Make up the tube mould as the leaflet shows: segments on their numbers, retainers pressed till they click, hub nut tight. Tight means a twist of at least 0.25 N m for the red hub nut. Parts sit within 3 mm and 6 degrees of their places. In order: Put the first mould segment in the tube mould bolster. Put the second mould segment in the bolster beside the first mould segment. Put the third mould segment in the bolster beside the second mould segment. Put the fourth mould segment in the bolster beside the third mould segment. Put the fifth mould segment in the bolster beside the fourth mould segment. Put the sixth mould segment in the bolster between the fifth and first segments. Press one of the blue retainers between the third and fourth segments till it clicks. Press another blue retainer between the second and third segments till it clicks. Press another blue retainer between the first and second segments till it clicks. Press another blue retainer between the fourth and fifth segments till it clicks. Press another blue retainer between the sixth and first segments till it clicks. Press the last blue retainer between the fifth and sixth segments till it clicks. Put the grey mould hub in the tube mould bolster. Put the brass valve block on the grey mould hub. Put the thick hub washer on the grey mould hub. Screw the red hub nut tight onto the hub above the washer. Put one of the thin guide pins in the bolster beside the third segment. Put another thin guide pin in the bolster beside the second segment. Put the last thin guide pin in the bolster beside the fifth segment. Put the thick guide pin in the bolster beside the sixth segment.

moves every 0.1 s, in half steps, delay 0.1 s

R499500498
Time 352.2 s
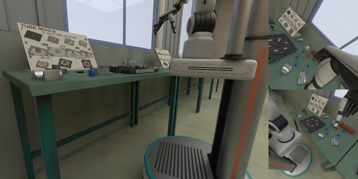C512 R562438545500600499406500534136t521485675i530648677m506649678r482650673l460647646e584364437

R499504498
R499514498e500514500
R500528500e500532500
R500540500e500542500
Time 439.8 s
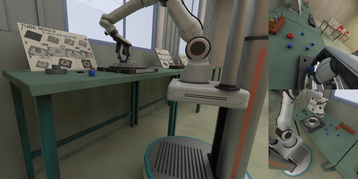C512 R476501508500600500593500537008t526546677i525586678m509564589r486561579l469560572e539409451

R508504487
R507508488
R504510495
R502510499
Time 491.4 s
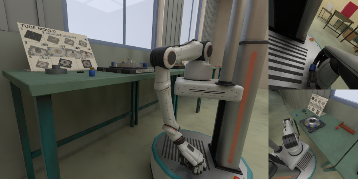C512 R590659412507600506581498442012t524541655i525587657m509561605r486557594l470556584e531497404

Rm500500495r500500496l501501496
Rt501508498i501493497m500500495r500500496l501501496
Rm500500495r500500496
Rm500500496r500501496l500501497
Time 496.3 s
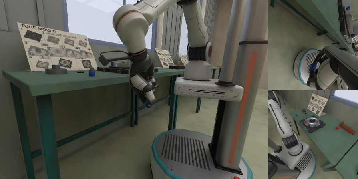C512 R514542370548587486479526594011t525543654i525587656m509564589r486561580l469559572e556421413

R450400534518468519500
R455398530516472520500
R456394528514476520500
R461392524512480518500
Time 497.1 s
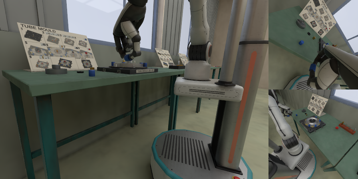C512 R492499384521597514443501582011t525543654i525587656m509564589r486561580l469559572e570407425

R427488581495492518500
R426512587496492515500
R429524587494494516500
R433538590491494516500
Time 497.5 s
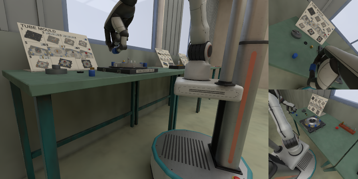C512 R476495399509599510438498579011t525543654i525587656m509564589r486561580l469559572e572402435

R442544586489496515500
R455544572487498513500
R468540556487498513500
R481532540489500512500
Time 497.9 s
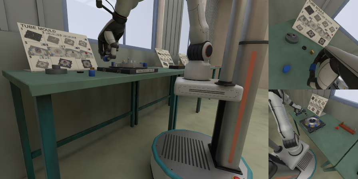C512 R462505417500600501436499577011t525543654i525587656m509564589r486561580l469559572e571401442

R489530527491502508500
R496530512
R501532504
R503530501
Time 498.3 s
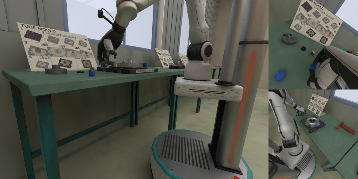C512 R459512422495600495436501577011t525543654i525587656m509564589r486561580l469559572e571401444

R503524501
R501518502
R501514502
hold
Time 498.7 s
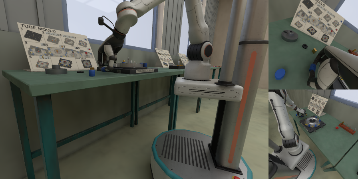C512 R459518423494600495436500577011t525543654i525587656m509564589r486561580l469559572e569402443

R503500501
hold
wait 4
R504496502
hold
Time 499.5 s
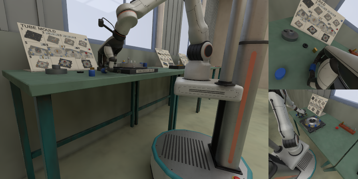C512 R459519422494600495436500577011t525543654i525587656m509564589r486561580l469559572e568402443

hold
hold
R501502502t500504499i501496499
Rt499500500i500499500
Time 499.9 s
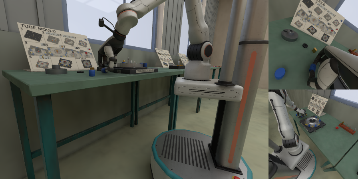C512 R459519423494600495436500577011t525543654i525587656m509564589r486561580l469559572e568402443

Rt500499500i500501500
R501498502t501498500i500502500
Rt501498499i500502499
Rt500497499i500502499
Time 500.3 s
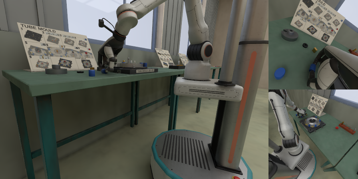C512 R459519423494600495436500577014t525541655i525589657m509564589r486561580l469559572e568402443

R503490501t499492501i499509500m500499506r500497504l501498503
R503480501t499493501i499509500m500499508r500496505l501496505
R501462502t499496500i499507500m500500508r500497509l501497507
R501446502m500500508r500499507l500499504
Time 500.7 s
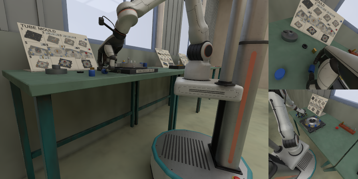C512 R459517423494600495436500577025t524534655i524598656m509563596r486558584l469556576e569401443

R503438501m500499507r500500506l501500503
R503444501m499499506r500500503l501500502
R501462502r500500503l501500502
R501480502m500500502r500500503l500500503
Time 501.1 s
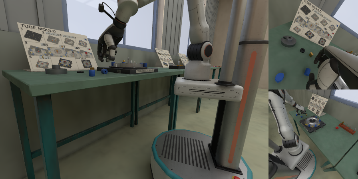C512 R459504423494600495436500577026t523533654i524599656m509562604r486557591l470556581e574399446

R501492502r500500502
Rl500500503
hold
hold
Rt500499502i499502503
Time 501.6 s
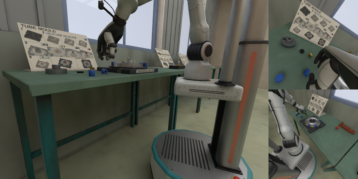C512 R459503423494600495436500577026t523534654i524599656m509562606r486557594l469555585e574399446

Rt501492511i498512513
Rt501477521i497530521
Rt501464520i499540516
Rt501462509i501532505
Rt497477500i501513499
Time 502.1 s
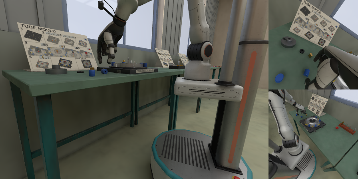C512 R459503423494600495436500577066t524510676i520632678m509562606r486557594l469555585e574399446

Rt497488497i501505498
hold
Ri500506498
hold
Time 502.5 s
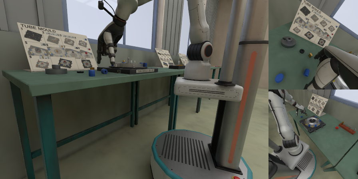C512 R459503423494600495436500577096t522485675i522643678m509562606r486557594l469555585e574399446

hold
hold
hold
hold
R501498502498496501500t500503501i500499500
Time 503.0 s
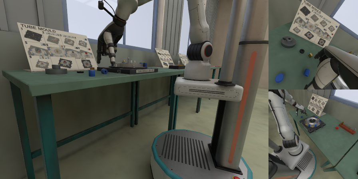C512 R459503423494600495436500577098t522484675i522645677m509562606r486557594l469555585e574399446

R502494503497480502500t500512502i500494501
R502488506495462506500t500517501i500490500
R502490511491448508500t499514501i499493499
R501494512488442508500t499510500
